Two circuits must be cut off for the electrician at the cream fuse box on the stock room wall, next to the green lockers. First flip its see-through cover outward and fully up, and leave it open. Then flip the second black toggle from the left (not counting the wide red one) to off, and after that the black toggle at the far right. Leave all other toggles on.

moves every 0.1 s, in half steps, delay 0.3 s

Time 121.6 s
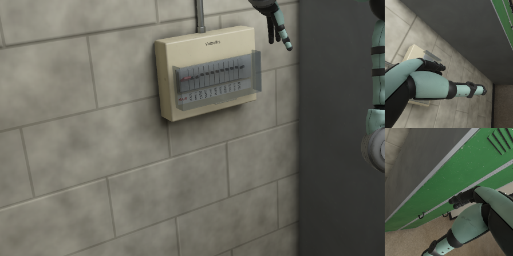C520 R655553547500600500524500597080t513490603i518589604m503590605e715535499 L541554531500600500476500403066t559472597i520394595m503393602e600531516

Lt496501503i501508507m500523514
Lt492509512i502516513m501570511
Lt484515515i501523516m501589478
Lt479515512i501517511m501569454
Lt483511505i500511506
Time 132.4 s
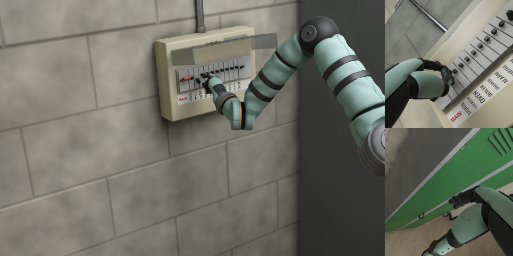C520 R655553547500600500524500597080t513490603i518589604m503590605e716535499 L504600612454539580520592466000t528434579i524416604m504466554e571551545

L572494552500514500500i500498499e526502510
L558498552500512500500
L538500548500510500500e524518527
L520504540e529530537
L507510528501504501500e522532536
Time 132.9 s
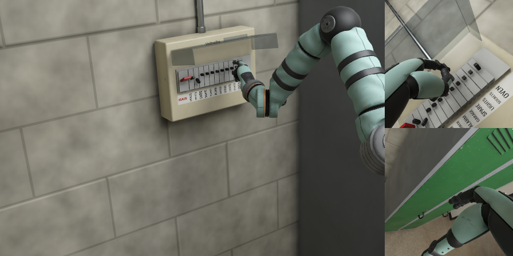C520 R655553547500600500523500597080t513490603i518589604m503590605e715535499 L528596626465539585515592464000t528434579i524408602m504466554e583549546

L501516517e510532531
L496522507e508530526
L497530500e510532528
L500532497e513532528
L500534497i500504502e513532525
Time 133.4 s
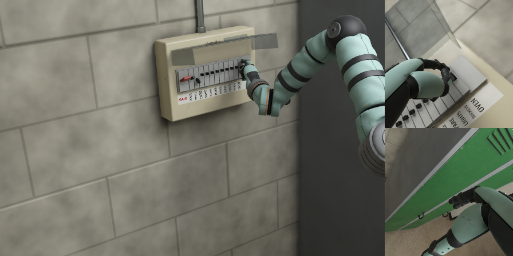C520 R655553547500600500524500597080t513490603i518589604m503590605e716535499 L532599635468539586513592463000t528434579i524408602m504466554e587555553

L500526497i499510505e506522517
Li499510505e503508506
hold
Li499511505
L500498497i499512505
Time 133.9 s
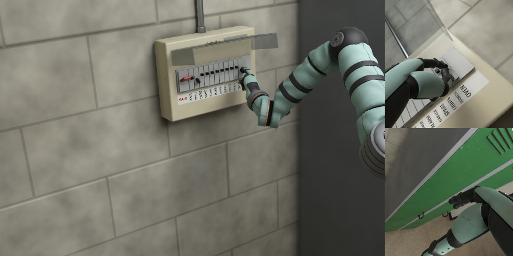C520 R656553546500600500523500597080t513490603i518589604m503590605e715535499 L531607635468538587513592464000t528434579i525400598m504466554e590563560

L505488488
L513480474i499512505
L526486451501498501500i499513504
L536498427507498501500
L540512415513500504500i500499499
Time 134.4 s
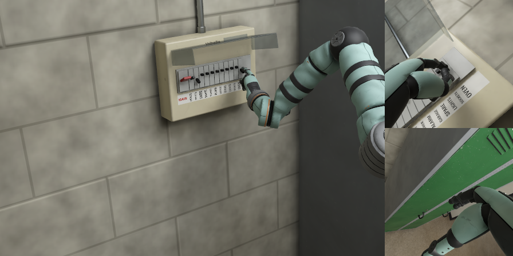C520 R655553547500600500524500597080t513490603i518589604m503590605e715535499 L532605633468538587513592464000t528434579i525406601m504466554e592560558

L537520409517500508500i500494498
L528528415522500509500i500493498
L520534424522500509500
L514530440520500508500
L508522456517500505500
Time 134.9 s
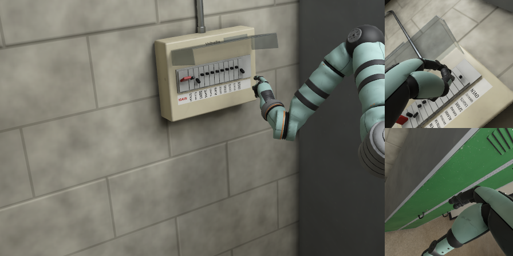C520 R655553547500600500524500597080t513490603i518589604m503590605e716535499 L540607615467530589511595472000t528434579i524412603m504466554e602563560

L503510473510500504500
hold
hold
hold
hold
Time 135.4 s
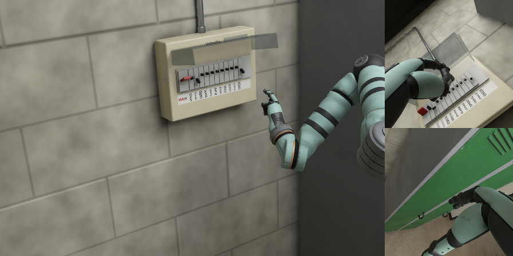C520 R655553547500600500523500597080t513490603i518589604m503590605e715535499 L543614602466514593505599487000t528434579i524408602m504466554e609583568

Lt499506507m500501504
Lt497524520i497501501m500500519
Lt493548526i495503502m500478544
Lt487566519i495503502m499450547
Lt489551509
